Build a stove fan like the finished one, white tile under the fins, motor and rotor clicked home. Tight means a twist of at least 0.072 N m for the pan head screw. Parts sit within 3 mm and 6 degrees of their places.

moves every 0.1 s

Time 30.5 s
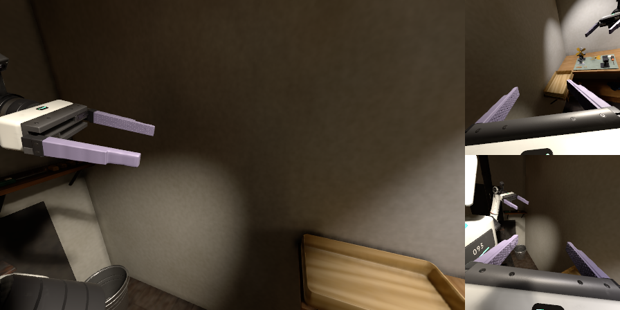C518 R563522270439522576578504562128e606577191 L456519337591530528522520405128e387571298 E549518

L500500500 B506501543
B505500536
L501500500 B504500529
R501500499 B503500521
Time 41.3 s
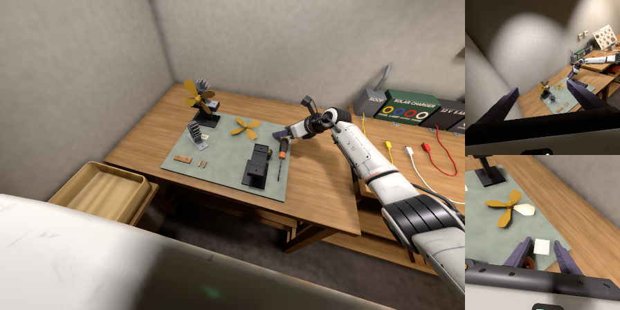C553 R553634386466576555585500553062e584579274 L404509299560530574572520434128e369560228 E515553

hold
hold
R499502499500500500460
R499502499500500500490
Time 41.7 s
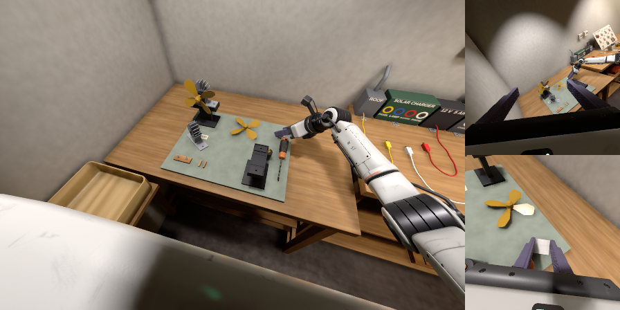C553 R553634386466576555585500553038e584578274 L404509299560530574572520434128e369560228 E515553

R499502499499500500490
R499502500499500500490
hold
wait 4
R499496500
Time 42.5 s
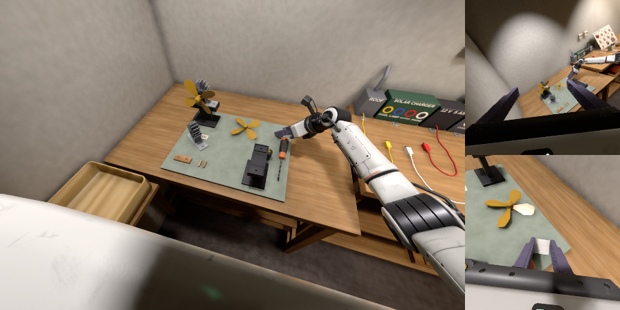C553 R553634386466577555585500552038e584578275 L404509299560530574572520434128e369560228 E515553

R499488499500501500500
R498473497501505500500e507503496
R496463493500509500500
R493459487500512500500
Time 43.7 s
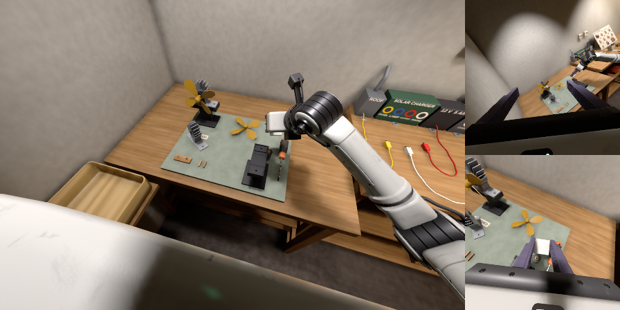C553 R536601359496576565600500506038e589581269 L404509299560530574572520434128e369560228 E515553

R473496458499515500500e493482518
R474502459498515500500e487482520
R476506461498514500500e482483520
R482511470499511500500e484488515
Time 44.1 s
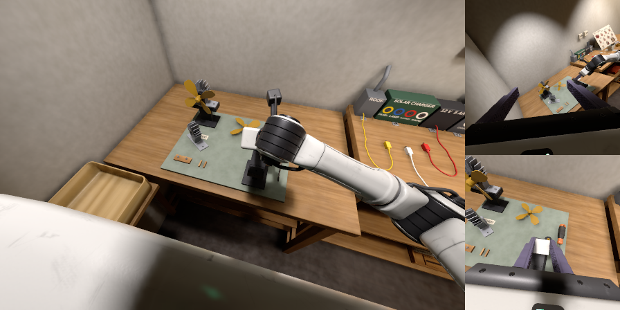C553 R524601338512576563598500481038e584574277 L404509299560530574572520434128e369560228 E515553

R488513481499507500500e489492509
R494511491499504500500e495494505
R498507497e499494504
Re502494503
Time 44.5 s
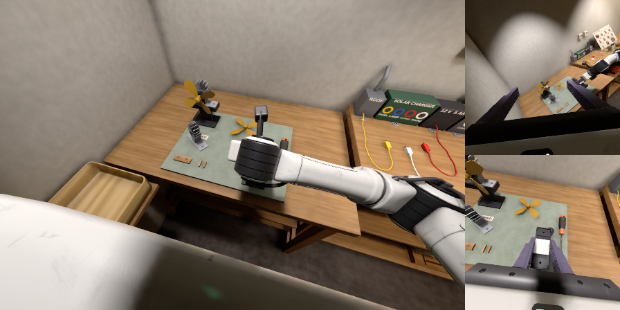C553 R521605333517576562596500474038e581571280 L404509299560530574572520434128e369560228 E515553

R500501500
Re501495502
hold
hold
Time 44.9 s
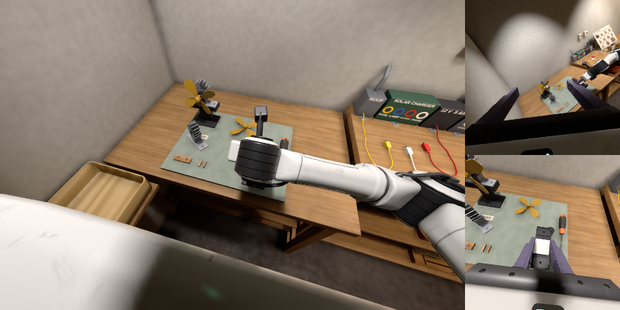C553 R521605333517577562596500474038e582569281 L404509299560530574572520434128e369560228 E515553

hold
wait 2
R501504502496499498500e500492504
R503507504493499496500e498484508
R503508504493499496500e498484508
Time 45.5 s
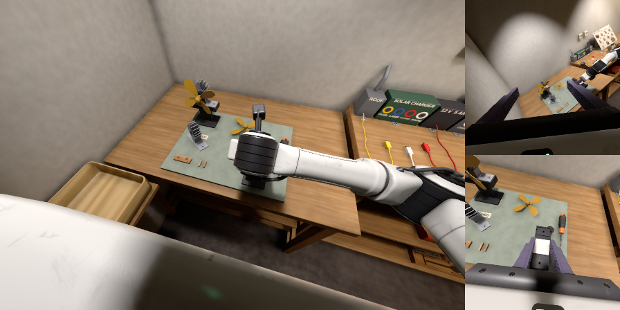C553 R521607334519579558597495474038e582566282 L404509299560530574572520434128e369560228 E515553

R502507503495499497500e499489505
R501505501e500492503
Re501492503
R500502500
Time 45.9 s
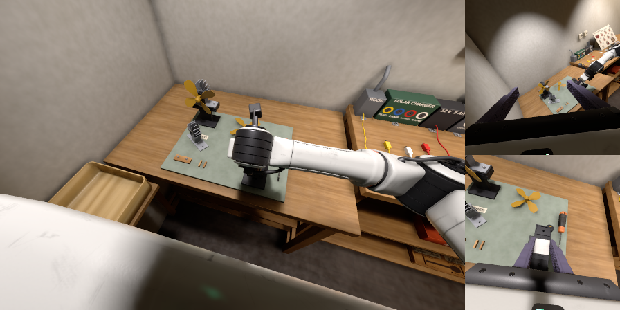C553 R522609335521581555597492476038e582562284 L404509299560530574572520434128e369561228 E515553

R500503501e501493502
R500503501e502492502
R501501502e502489503
R501501502504500499500e501487504
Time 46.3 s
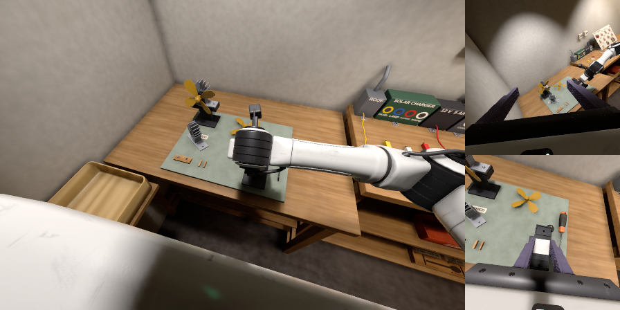C553 R522610335521581555597492476038e582558285 L404509299560530574572520434128e369560228 E515553

R500501501507500498500e499488504
R498501500505500499500e497489504
R497501501
R498501500500500503500e502493501
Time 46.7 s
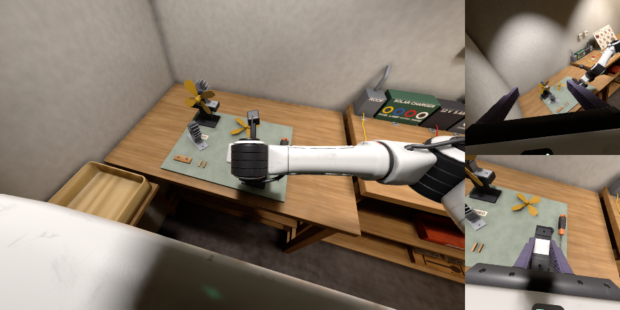C553 R522610336522577561596492475038e581554287 L404509299560530574572520434128e369560228 E515553

R499502500501500505500e507494499
R501502499501500504500
R501502499501500503500
hold
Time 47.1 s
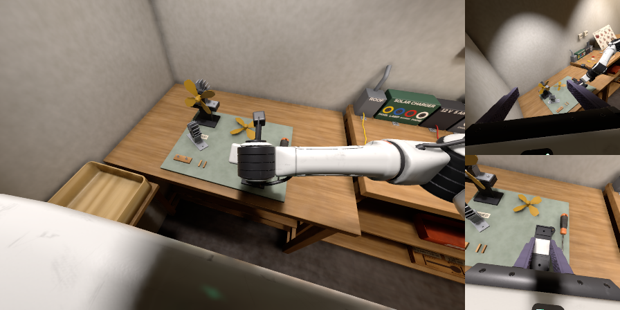C553 R522610335517577562597499475038e585552286 L404509299560530574572520434128e369560228 E515553

hold
R500501499500500500518
hold
hold
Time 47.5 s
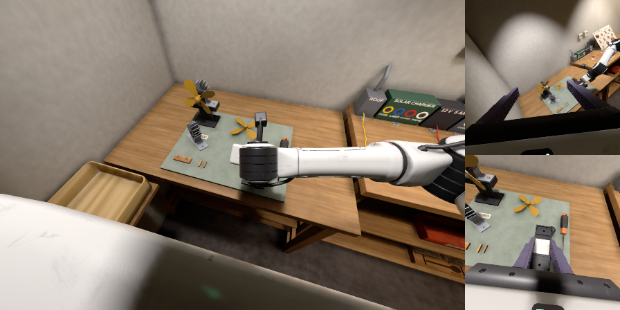C553 R522610335517577562597500475047e585552286 L404509299560530574572520434128e369560228 E515553

R500501500
hold
hold
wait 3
R500499501
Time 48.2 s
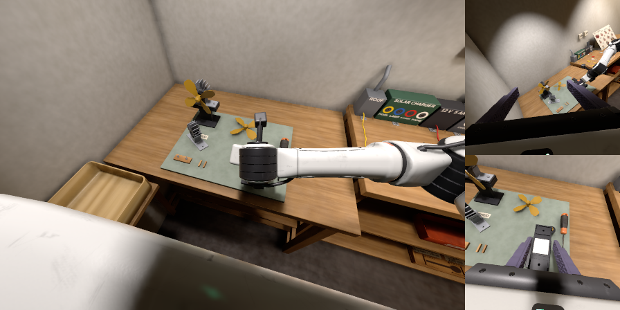C553 R522611335517577562597499475056e585553286 L404509299560530574572520434128e369560228 E515553

hold
hold
hold
R499495498
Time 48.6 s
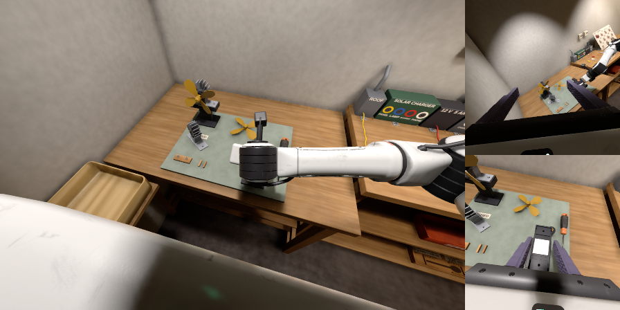C553 R522610335517577562597499475056e585552286 L404509299560530574572520434128e369560228 E515553

R500490495
R506487492499499500500
R515487489498497500500
R528491487497494500500
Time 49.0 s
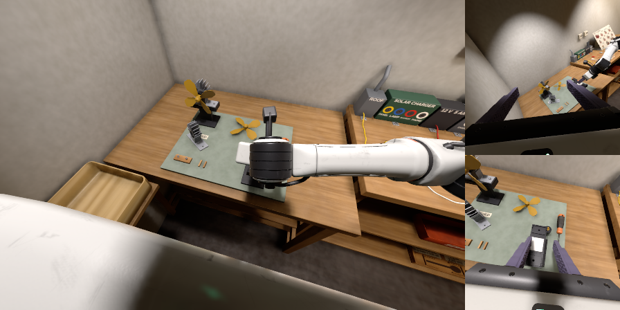C553 R526605331514578561598499478056e589550285 L404509299560530574572520434128e369560228 E515553

R540496486496492501500
R547499486495492501500
R549500485495491501500e554487455
R547501486495491501500e549485451
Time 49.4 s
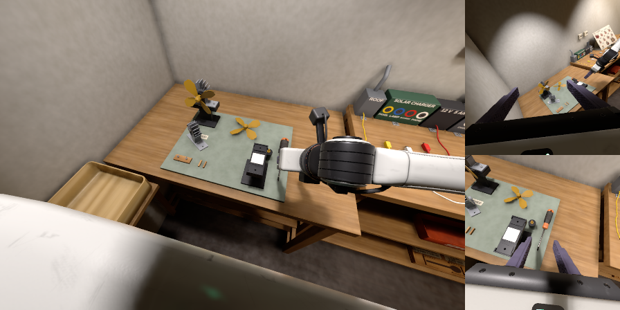C553 R546604325505582557600500491056e612546269 L404509299560530574572520434128e369560228 E515553

R543501487495492501500
R531501491497495500500
R518500495498497500500
R508501498
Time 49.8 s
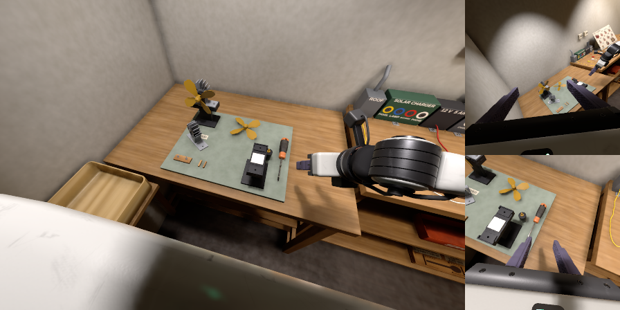C553 R558604322500584554600500499056e625542253 L404509299560530574572520434128e369560228 E515553

R503500500
hold
hold
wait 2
L501500503500501501500
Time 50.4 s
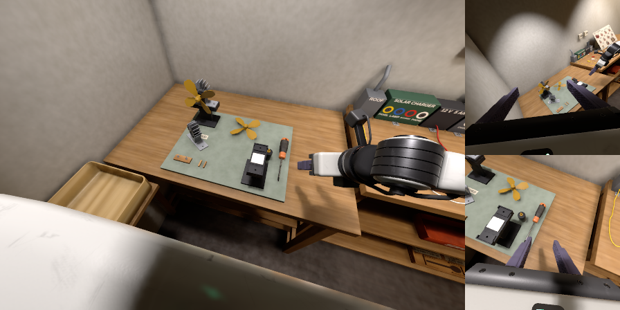C553 R558604322501584553600500499056e625542252 L404509299560530574572520434128e369560228 E515553

L502501508500502503500
L504501514499504505500
L506502519499505506500
L509504525499507508500e493487520
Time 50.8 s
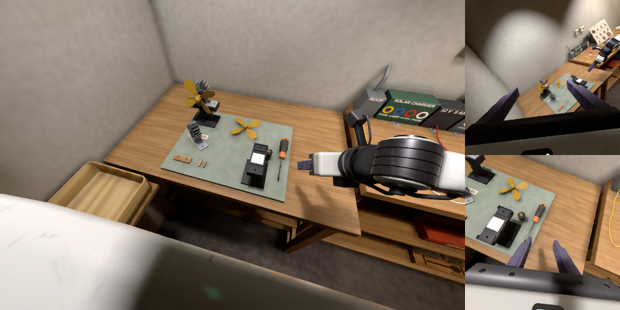C553 R558604322501584554600500499056e625542252 L406509304562535570567524429128e367556232 E515553

L513505530499508510500e492482527
L516508534498509512500e492478529
L519512538498511514500e494476534
L523515540498512515500e496474536
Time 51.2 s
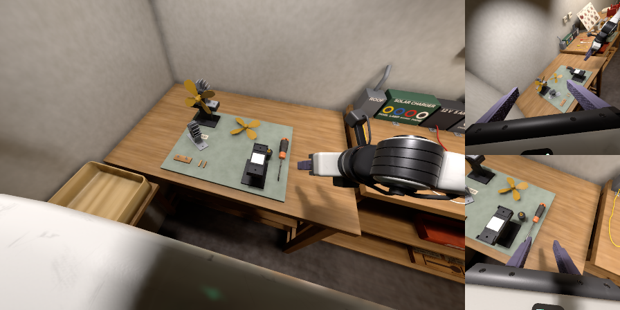C553 R558604322501584553600500499056e625542253 L412512317564546561553531421128e364547245 E515553

L527520542498513517500e499472538
L530525543498514518500e504473542
L533529542498515519500
L534535540498516521500
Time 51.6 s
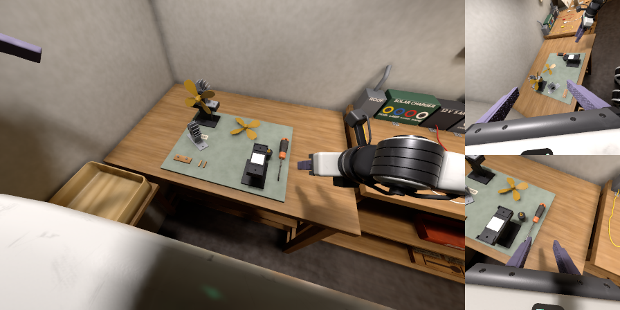C553 R558604322501584554600500499056e625542252 L424521335561565546525539411128e365535264 E515553

L535540537498517522500
L535543533498518522500e521477546
L534546529498519522500e524476542
L531546525499519522500e527479540
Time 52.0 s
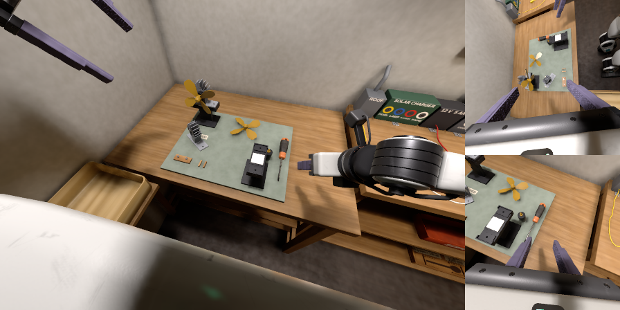C553 R558605322501585553600500499056e625542252 L441542352544586525482536408128e374524284 E515553

L528546521499518522500e530483538
L525545517499518521500e531487535
L521542514500518520500e531488530
L517539512500517518500e531491527
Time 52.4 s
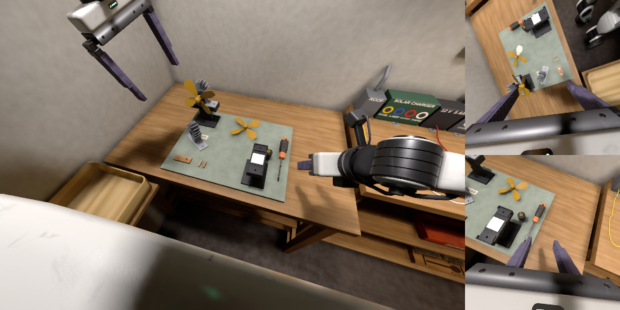C553 R558605322501584554600500499056e625542252 L452562360519597514448522418128e388518300 E515553

L513534509500515517500e529494523
R500500500 L511529507500514515500e527494519
L509524506500512513500e524495515
L507520505500510510500e520497512
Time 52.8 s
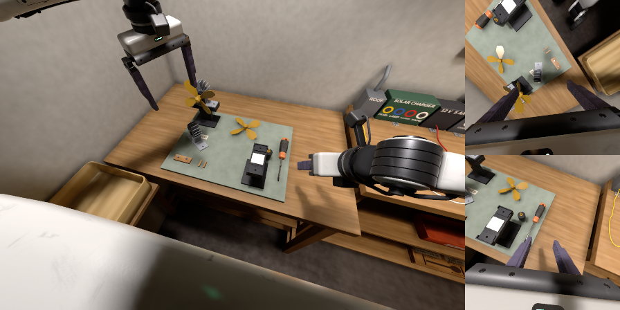C553 R558605322501584553600500499056e625542252 L457575364499599511428507431128e400515309 E515553

L505515503500508507500
L503509502500505505500
L501504501500503503500
hold
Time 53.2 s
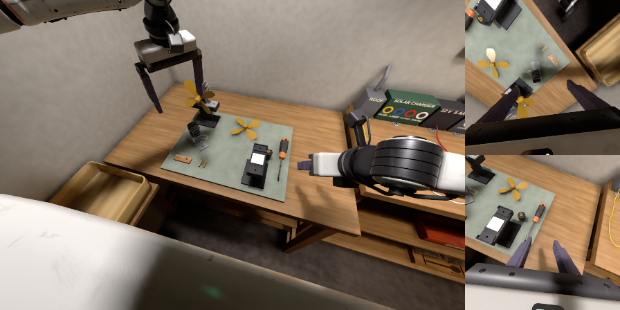C553 R558605322501584553600500499056e625542252 L458580365491599511422500438128e405515312 E515553

hold
L501507506500499500460
L502514513500499500460
L503524518500500500460
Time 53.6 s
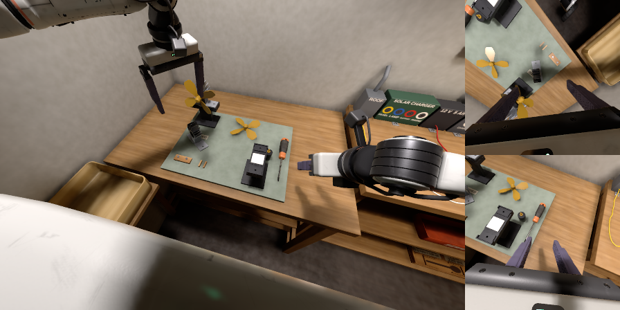C553 R558605322501584553600500499056e625542252 L459583367491599511422500437117e406516313 E515553

L503532519500500500460
L503539517500500499463
L502541513
L501536508501500500500
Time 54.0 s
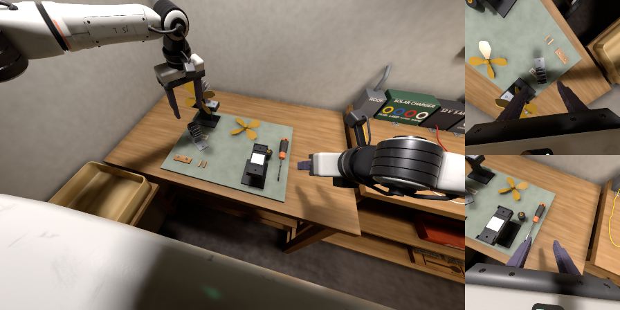C553 R558605322501585553600500499056e625542252 L460599374492599510422500437066e411524317 E515553

L500529504
L500518502e503504502
L500509500
L501502500
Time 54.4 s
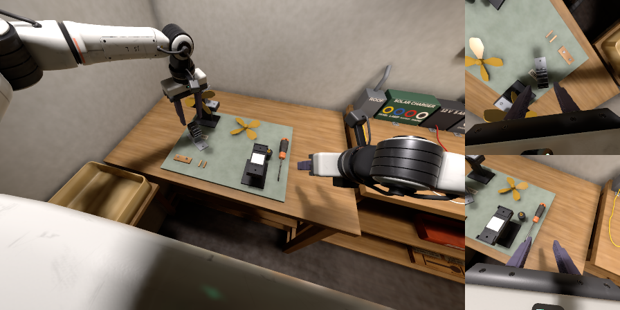C553 R558605322501585553600500499056e625542252 L460607376491599511422500437059e412526318 E515553

hold
L500500500
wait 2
L500505500
L500511499
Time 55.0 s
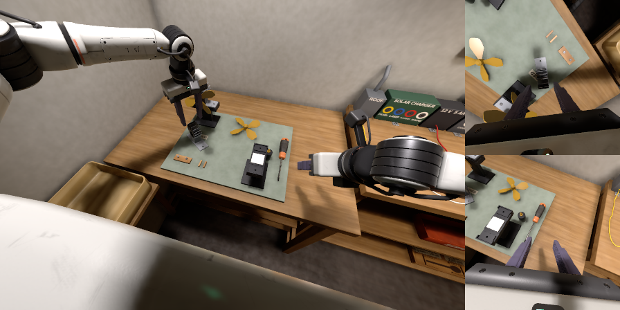C553 R558605322501584554600500499056e625542252 L460608376491599511422500437059e412527318 E515553

L499517499
L499521500500499500500
L499522501
L499522501
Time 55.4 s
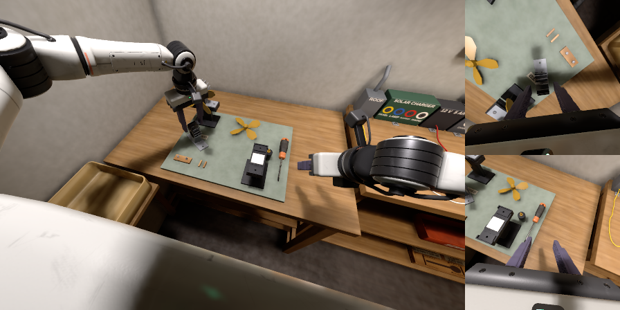C553 R558605322501584553600500499056e625542252 L460617375491599510423500437059e413531319 E515553

L499517501
L499512500
L500507500
L500504500
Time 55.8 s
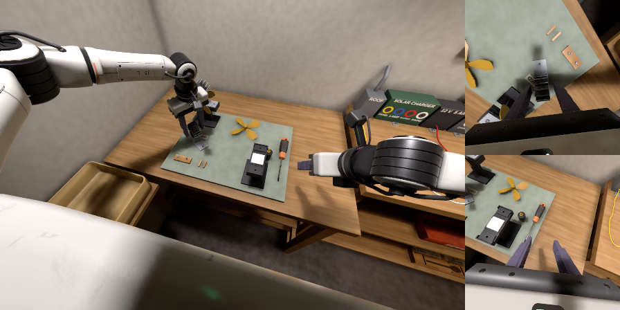C553 R558605322501584553600500499056e625542252 L460623376491599511423500437059e413533319 E515553

hold
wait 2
L500500500500500500460
L500500500500500500460
L500500500500500500460
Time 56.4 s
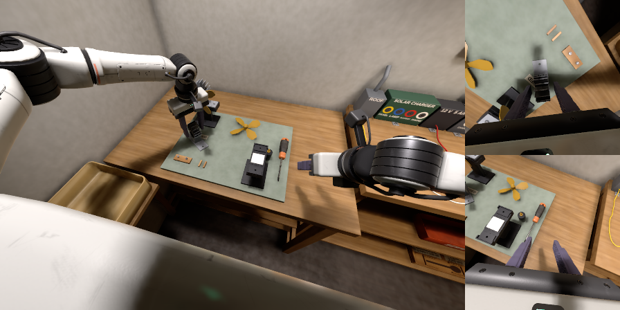C553 R558605322501584553600500499056e625542252 L459623376491599511423500437050e414534319 E515553

L500500500500500500460
L500500500500500500468
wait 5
L500494500
L500488500500498500500
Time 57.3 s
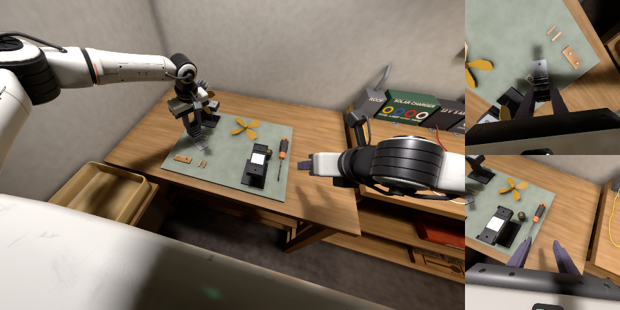C553 R558605322501585553600500499056e625542252 L459622376491599511422500437032e413533319 E515553

L501481499500493500500
L503476498500488500500
L505474497500485500500
L506475494500483500500
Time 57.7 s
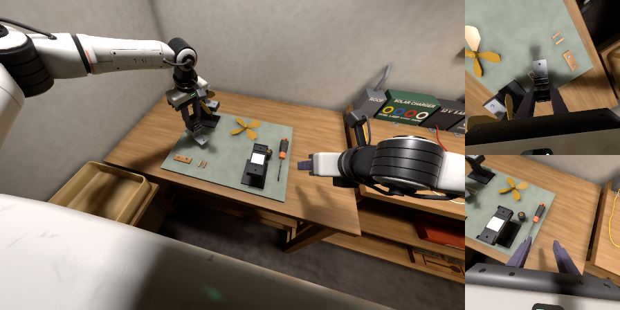C553 R558605322501584553600500499056e625542252 L461613375490599509434500425032e414529319 E515553

L508476492500482500500
L511477491500481500500
L514478490500481500500
L515480489500481500500
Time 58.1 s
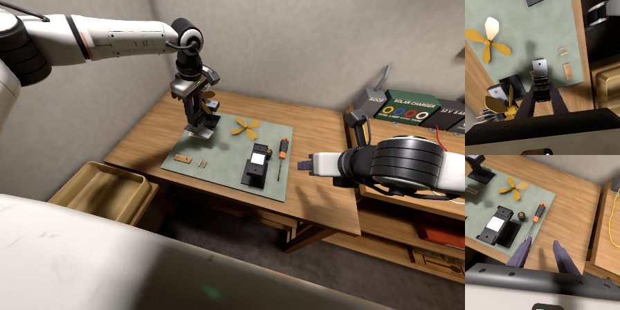C553 R558605322501585553600500499056e625542252 L465603371487599506457500410032e416525319 E515553

L516482488500481500500e511487501
L517484487500481500500
L519486486500482500500
L519487485499482500500
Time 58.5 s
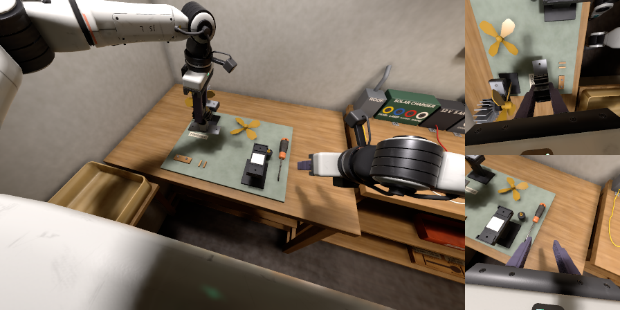C553 R558605322501584553600500499056e625542252 L473596366486599503484501401032e422520320 E515553

L520488485499481500500
L520489485500481500500
L520490484500481500500
L521491484500481500500
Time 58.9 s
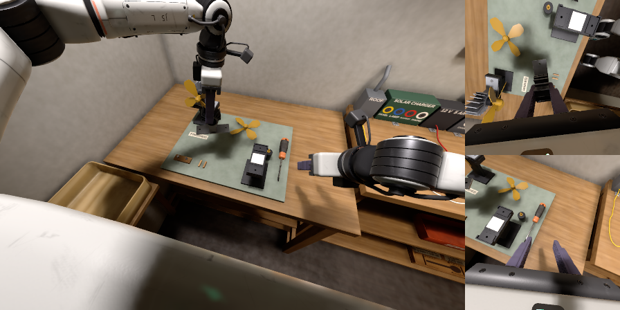C553 R558605322501585553600500499056e625542252 L481591359486599498513500401032e427518320 E515553

L521492484500482500500
L521492485500482500500
L522493484500481499500
L522495484500481499500
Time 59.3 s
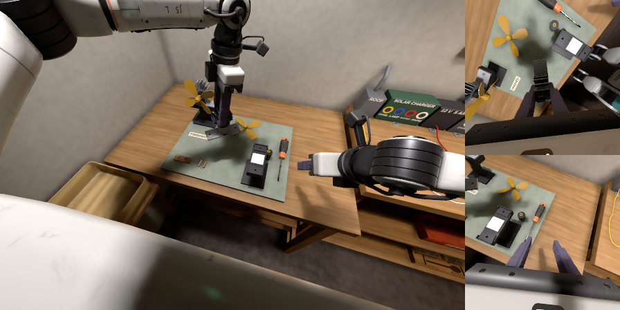C553 R558605322501585553600500499056e625542252 L491588352487599494540500409032e433516321 E515553

L522495484500481500500
L522495484500481500500
L522496484500481500500
L522497484500481500500
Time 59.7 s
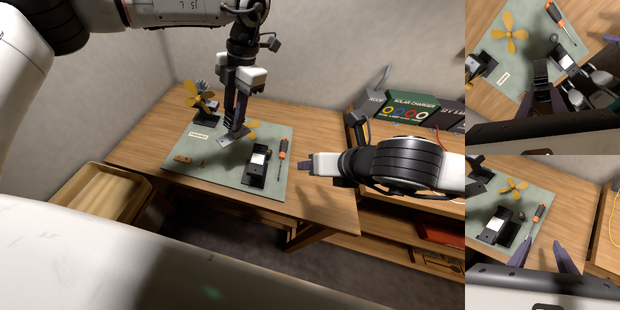C553 R558605322501585553600500499056e625542252 L500586345489599491565500424032e439514321 E515553

L523498484500481500500e514494498
L523499484500482499500
L522500484500482500500
L522501484500481500500
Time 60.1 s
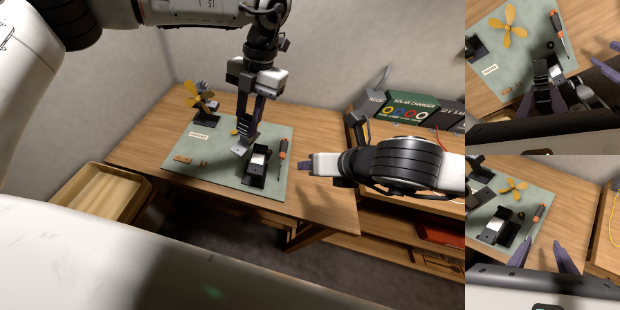C553 R558605322501584553600500499056e625542252 L510586338492599489583500445032e445513320 E515553

L522503485500481500500
L520506486500482500500
L515510489499486500500
L510511492499490499500
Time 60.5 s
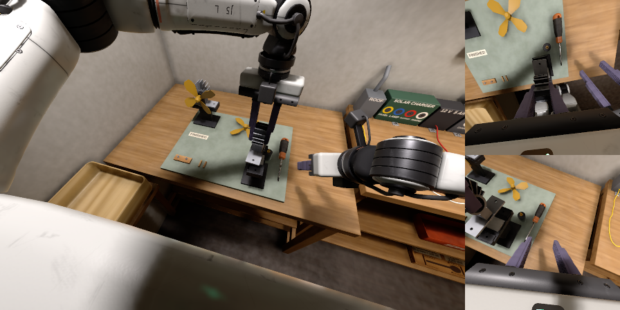C553 R558605322501584553600500499056e625542253 L519589332495599487595500468032e450513320 E515553

L505509496
L501505499501498500500
L500502500
L500500500500500500500
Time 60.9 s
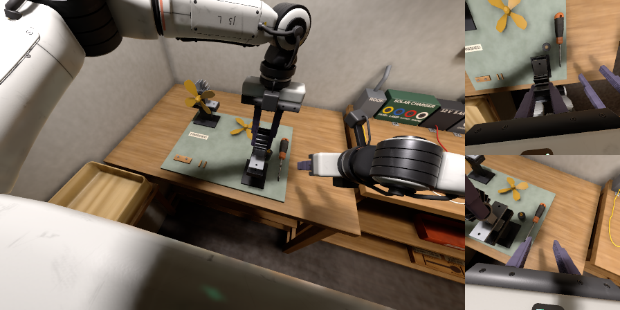C553 R558605322501584553600500499056e625542252 L520592331496599487596500473032e451514320 E515553

hold
hold
hold
L498503501501500496500
L497507501501499491500
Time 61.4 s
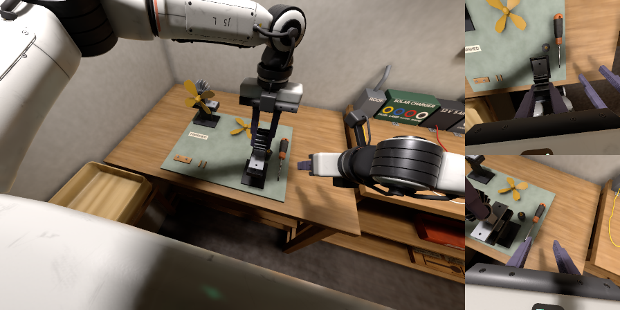C553 R558605322501584553600500499056e625542252 L520592331498599487596498473032e449514320 E515553

L497509501501499491500
L498508500500500494500
L499505500
L500502500500500499500
